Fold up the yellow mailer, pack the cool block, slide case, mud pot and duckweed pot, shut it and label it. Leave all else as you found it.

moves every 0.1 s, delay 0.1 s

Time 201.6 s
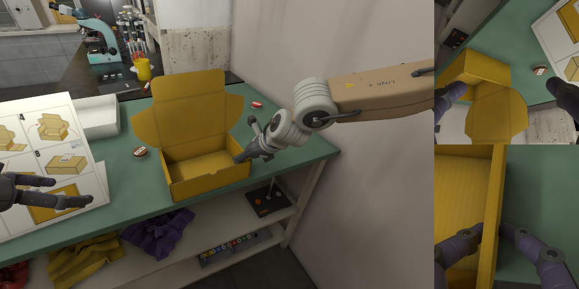C538 R524604364474582551590500545007t500475645i500498646e587521308 L433570305525576559408500539081t500549646i500451646e369522240 E488538

Rt500495500i500505500
Rt500482500i500531500
Rt500483501i500533501
Rt500490500i500527500
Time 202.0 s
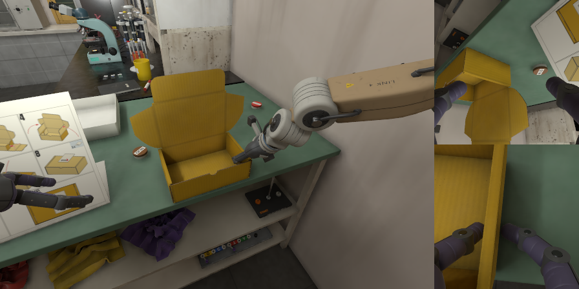C538 R524604364474582551590500545021t500468645i500506646e587521308 L433570305525576559408500539081t500549646i500451646e369522240 E488538

Rt500501500
Rt500507500
Rt500508501i500502500
Rt500506500
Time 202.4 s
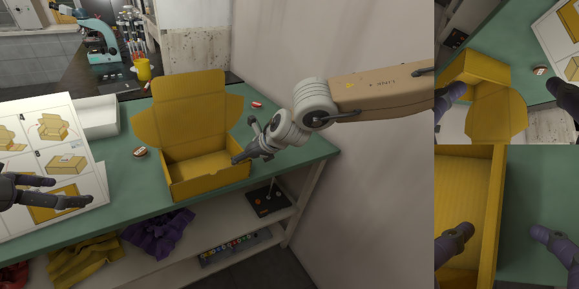C538 R524604364474582551590500545054t500462646i500532647e587521308 L433570305525576559408500539081t500549646i500451646e369522240 E488538

Rt500503500
hold
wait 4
R501497499
R501493499
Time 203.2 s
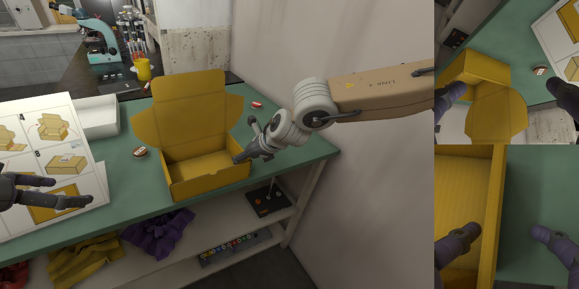C538 R524604364474582551590500545050t500466646i500533647e587521308 L433570305525576559408500539081t500549646i500451646e369522240 E488538

R500487499
R500479499
R501471499
R500467499
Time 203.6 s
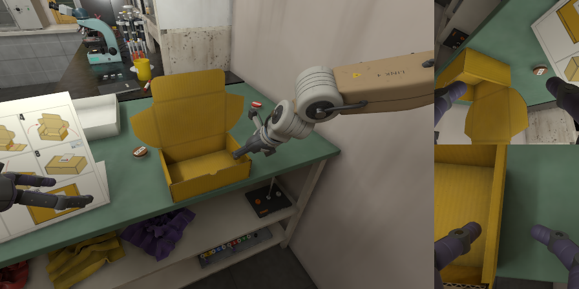C538 R524596364474582551589500545050t500466646i500533647e588516307 L433570305525576559408500539081t500549646i500451646e369522240 E488538

R502467497
R511469487
R519472478499502501500
R515480478494513510500
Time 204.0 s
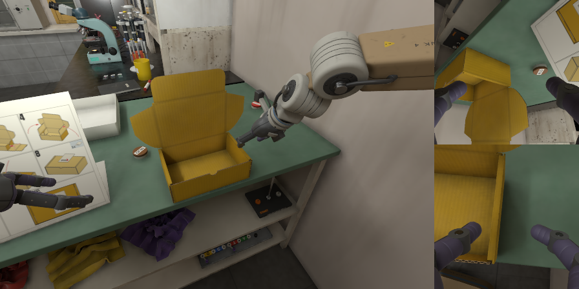C538 R527584360474582551590500544050t500466646i500533647e591511303 L433570305525576559408500539081t500549646i500451646e369522240 E488538

R507488481489525519500e515498493
R502492484486530523500
R501492484485531524500
R502492483485531523500
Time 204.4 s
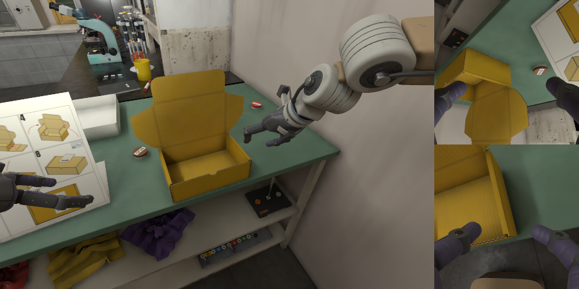C538 R529579352468582548593536501050t500466646i500533647e601510299 L433571305525576559408500539081t500549646i500451646e369522240 E488538

R502492483484532522500
R502492484484531521500
R501492484484531522500
R502491483483532522500e511501493
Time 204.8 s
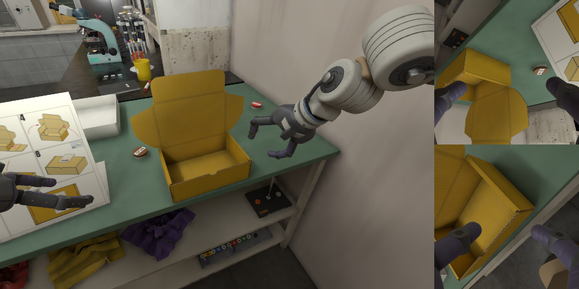C538 R530575345463581545564558449050t500466646i500533647e607512296 L433571305525576559408500539081t500549646i500451646e369522240 E488538

R502491483483531521500
R501491483483531521500
R502492483483532521500
R502491482482533521500
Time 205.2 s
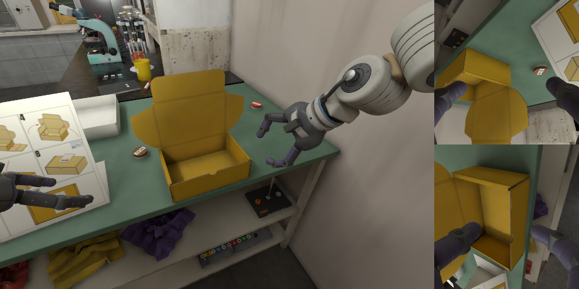C538 R530572339458580543520555419050t500466646i500533647e611512294 L433570305525576559408500539081t500549646i500451646e369522240 E488538

R501491482482532520500
R501492482482531520500e507498493
R501492482482532520500e506497493
R502491483482532520500e506498493
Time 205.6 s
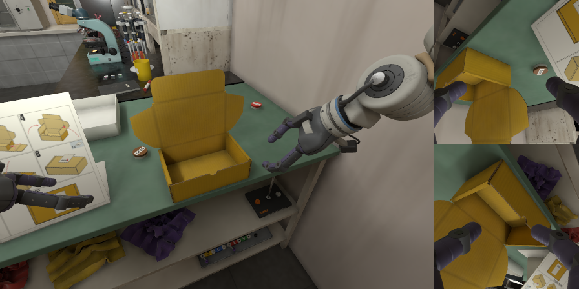C538 R531569330455578544458524413050t500466646i500533647e615512290 L433571305525576559408500539081t500549646i500451646e369522240 E488538

R501492484482530519500e506499494
R500494490489518512500e503498496
R500497496496506504500e501499499
hold
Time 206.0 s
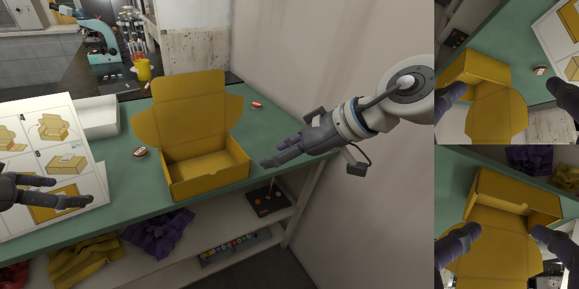C538 R531567326453577544432500427050t500466646i500533647e617511288 L433570305525576560408500539081t500549646i500451646e369522240 E488538

hold
E501500
E515499
E540496
E572492
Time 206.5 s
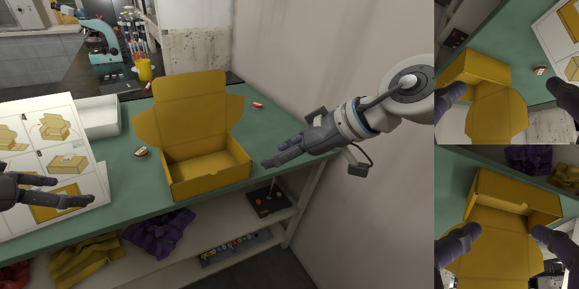C538 R533567326454577544431500428050t500466646i500533647e618511286 L434571306526576559408500540081t500549646i500451646e369522242 E489538

E603489
E630486
E645484
E652484
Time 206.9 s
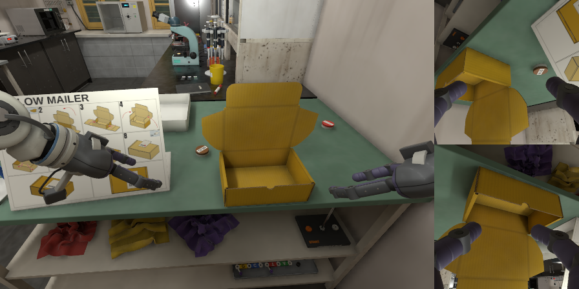C535 R568568306474577559409500459050t500466646i500533647e632512237 L469572325546576545430500572081t500549646i500451646e385523290 E511535

E646484
E630486
R499499499 E604489
E571493
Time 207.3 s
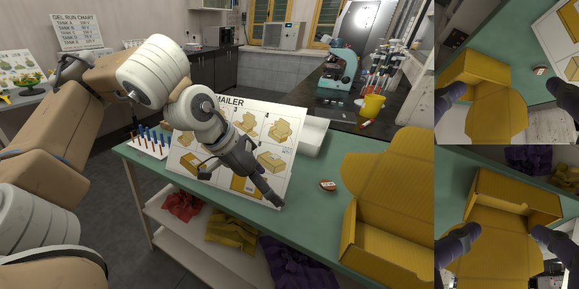C531 R603569250514577563402500522050t500466646i500533647e613514156 L535573324564576509487500599081t500549646i500451646e447525347 E548531

hold
hold
hold
hold
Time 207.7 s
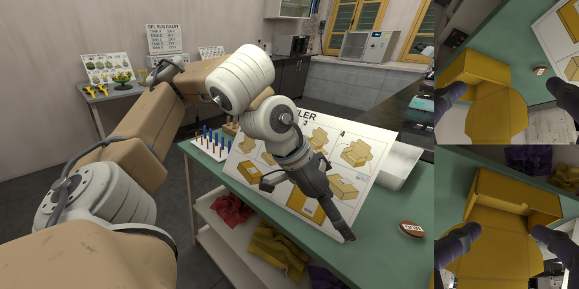C530 R606570224529577557411500545050t500466646i500533647e593515131 L558574313564576493511500599081t500549646i500451646e478525356 E562530

hold
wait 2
B500501500
B499503499
B497505497
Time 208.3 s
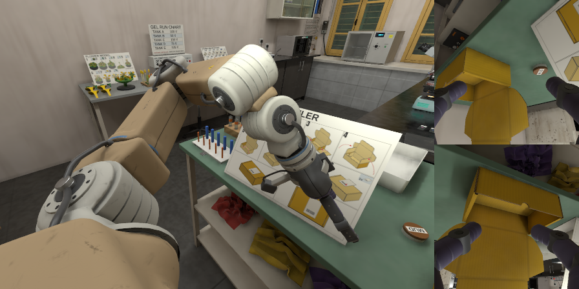C530 R606570224529577557411500545050t500466646i500533647e593515131 L558574313564577493512500599081t500549646i500451646e478525356 E562530

B495509496
B494512495
B493515494
B491518492
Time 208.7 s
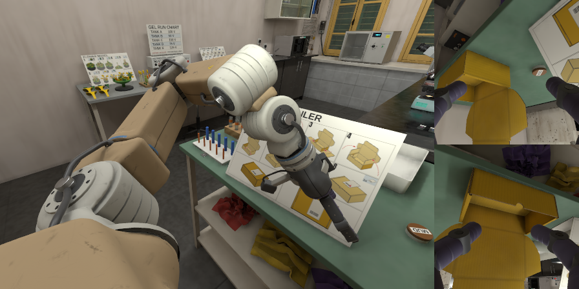C530 R606570224529577557411500545050t500466646i500533647e593515131 L558574313564576493512500599081t500549646i500451646e478525356 E562530

B489522490
B488525490
B487527489
B485529487
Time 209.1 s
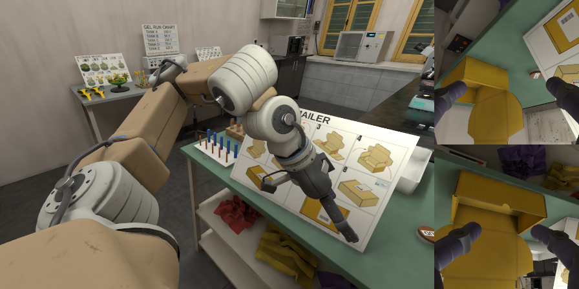C530 R606570224529577557411500545050t500466646i500533647e595515130 L558574313564576493512500599081t500549646i500451646e479525355 E562530

B484532486
B483536485
B482539484
B480541482
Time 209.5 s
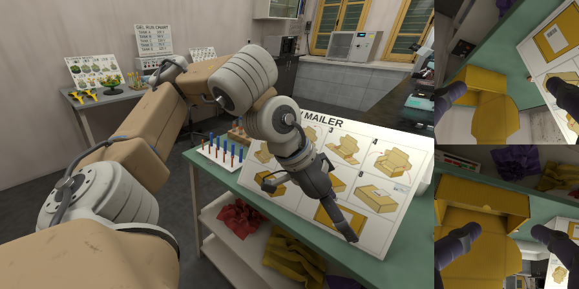C530 R606570224529577557411500545050t500466646i500533647e595515130 L558574313564577493512500599081t500549646i500451646e479525355 E562530

B479543481
B478545481
B477547480
B476550478
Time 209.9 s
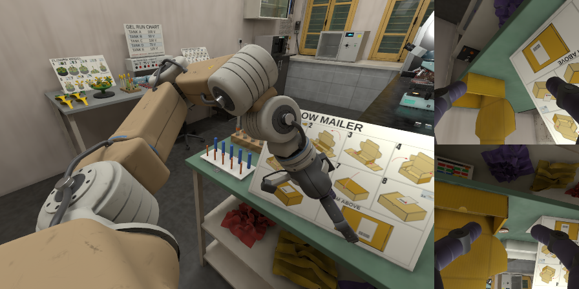C530 R606570224529577557411500545050t500466646i500533647e593515131 L558574313564577493512500599081t500549646i500451646e478525357 E562530

B476551478
B475553478
B473555477
B473557476
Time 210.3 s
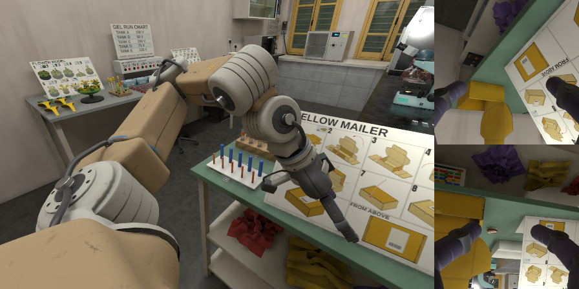C530 R606570224529577557411500545050t500466646i500533647e593515131 L558574313564577493512500599081t500549646i500451646e478525356 E562530

B473558475
B472559474
B472559475
B472560475
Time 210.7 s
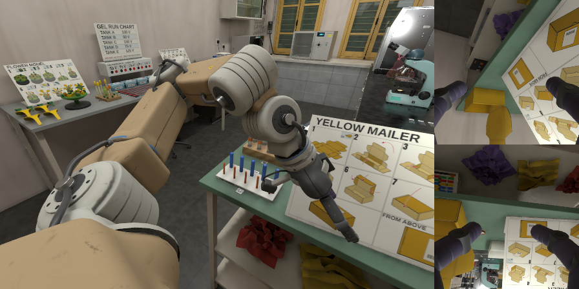C530 R606570224529577557411500545050t500466646i500533647e593515131 L559574313564576493512500599081t500549646i500451646e479525356 E562530

B471561474
B471561474
B470563473
B470563473
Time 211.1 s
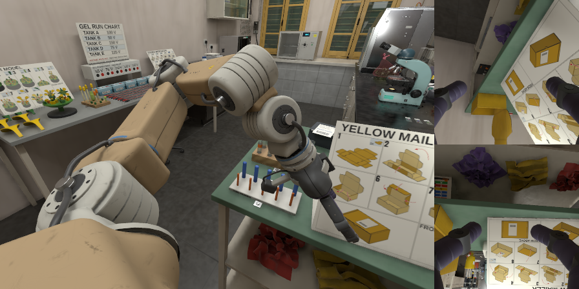C530 R606570224529577557411500545050t500466646i500533647e597515130 L558574313564577493512500599081t500549646i500451646e480525354 E562530

B470562473
B470563473
B471562474
B471562474
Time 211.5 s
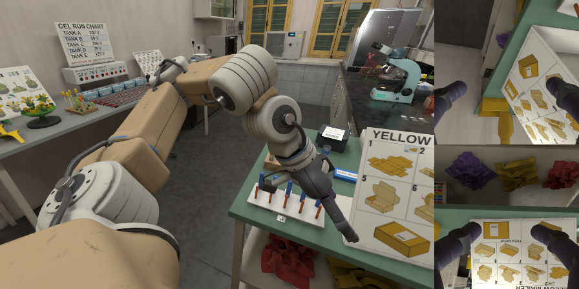C530 R606570224529577557411500545050t500466646i500533647e597515130 L559574313564576493512500599081t500549646i500451646e480525354 E562530

B471562473
B471560474
B472559475
B473559475
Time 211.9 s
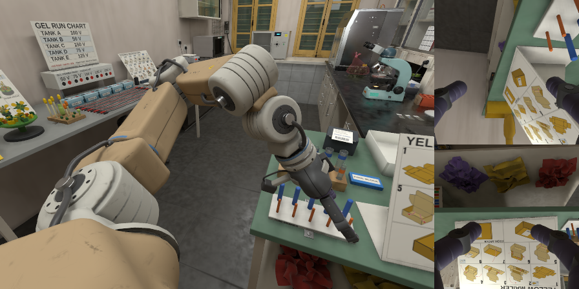C530 R606570224529577557411500545050t500466646i500533647e597515130 L559574313564576493512500599081t500549646i500451646e480525354 E562530

B473557476
B474554477
B474554477
B475553477
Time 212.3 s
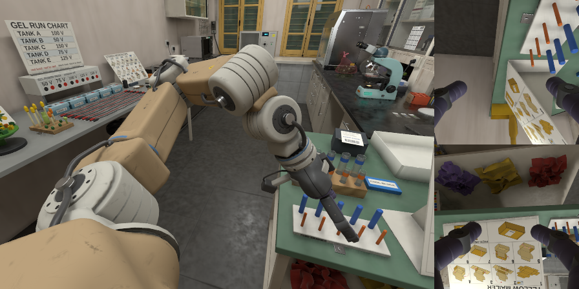C530 R606570224529577557411500545050t500466646i500533647e597515130 L559574313564577493512500599081t500549646i500451646e480525354 E562530

B476549479
B476549479
B478547480
B479544481
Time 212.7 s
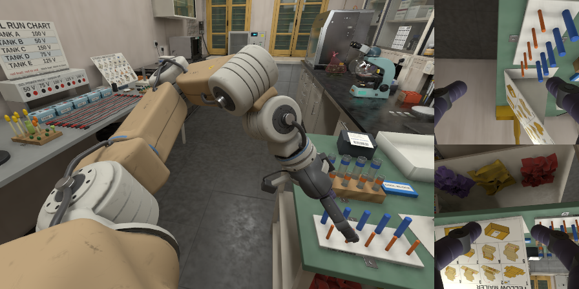C530 R606570224529577557411500545050t500466646i500533647e596515130 L559574313564576493512500599081t500549646i500451646e480525354 E562530

B480542482
B482538484
B482536485
B483533485
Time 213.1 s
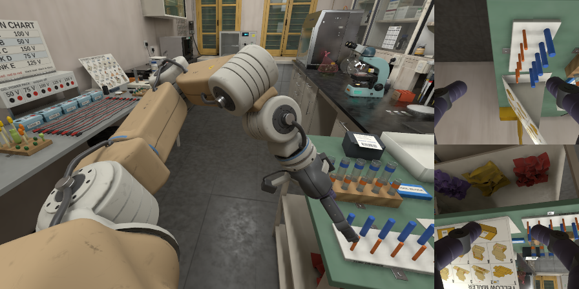C530 R606570224529577557411500545050t500466646i500533647e595515130 L559574313564576493512500599081t500549646i500451646e480525355 E562530

B485531486
B487529488
B488525490
L500499499 B489522491
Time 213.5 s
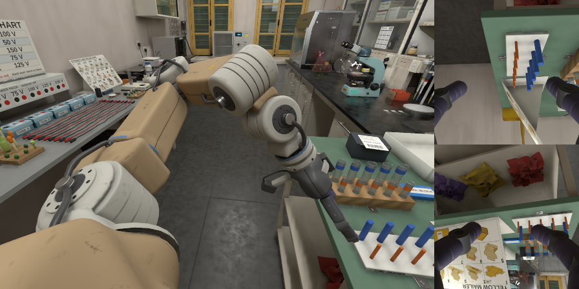C530 R606570224529577557411500545050t500466646i500533647e595515130 L559574313564576493512500599081t500549646i500451646e479525355 E562530

B491519492
B492516493
B493513494
B495509496
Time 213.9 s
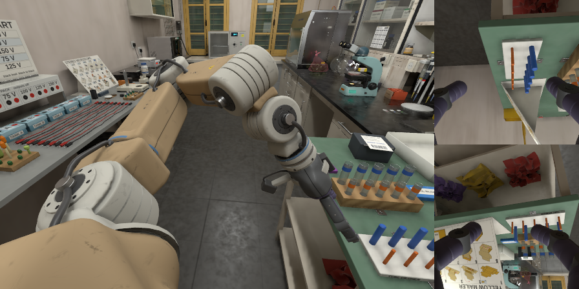C530 R606570224529577557411500545050t500466646i500533647e593515131 L559574313564576493512500599081t500549646i500451646e479525356 E562530

B497506497
hold
B500503499
B501506498
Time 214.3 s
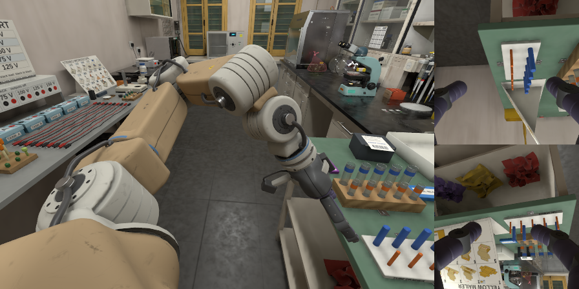C530 R606570224529577557411500545050t500466646i500533647e593515131 L559574313564576493512500599081t500549646i500451646e479525356 E562530

B502512495
B503518493
B504524490
B505530488
